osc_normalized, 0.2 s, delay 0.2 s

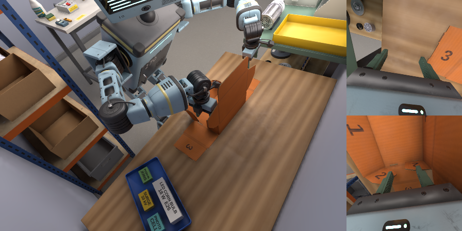R 521 -168 84, 4 1 -100, 100 -1 4, 61. L 523 295 42, 1 18 -98, -1 -98 -18, 85. Base. Camera 828 -565 776, -50 38 -78, 77 60 -20

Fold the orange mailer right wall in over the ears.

[0.000, 0.000, 0.000, 0.000, 0.000, 0.000, -0.11, 0.001, -0.003, -0.055, 0.000, 0.000, 0.000, -0.54, 0.000, 0.000, 0.000]
